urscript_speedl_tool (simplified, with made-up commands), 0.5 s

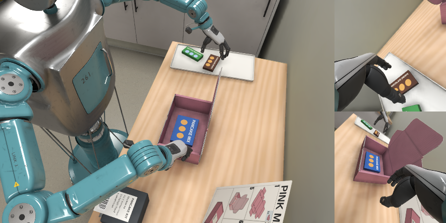R 20 729 327, 1 100 1, 78 -2 63, 45, tips 15 17 124, 21 76 125, 4 77 125. L 215 772 891, 2 100 0, -90 2 43, 90, tips 15 7 124, 21 -96 127, 4 -100 125. Base. Camera 848, 0 81 58, 100 0 0

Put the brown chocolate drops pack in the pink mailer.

right: speedl(in_tool([0.000, 0.000, 0.000, 0.00, 0.00, 0.00]), a=5)
right: rq_move(135)
right: set_thumb([0.000, 0.000, 0.000])
right: set_index([0.000, 0.000, 0.000])
right: set_middle([0.000, 0.000, 0.000])
left: speedl(in_tool([-0.009, 0.001, 0.028, 0.00, 0.00, 0.04]), a=5)
left: rq_move(36)
left: set_thumb([0.000, -0.016, 0.000])
left: set_index([0.001, 0.003, 0.000])
left: set_middle([0.000, 0.012, 0.000])
set_base([0.000, 0.000, 0.000])
